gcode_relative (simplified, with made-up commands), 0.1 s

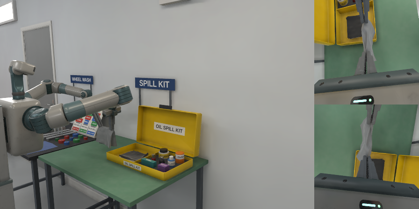R 626 -95 233, 15 26 -95, 99 -4 15, 4. L 626 41 234, 15 -41 -90, -99 -7 -13, 4. Base. Camera -503 -1559 697, 73 66 -16, 67 -74 -1

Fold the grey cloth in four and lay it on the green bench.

T1 G91 G1 X11.1 Y-13.2 Z-0.1 A0.0 B-0.6 C-0.3 S0.0
T2 G91 G1 X11.6 Y-13.4 Z0.0 A-0.2 B-0.6 C0.4 S6.4
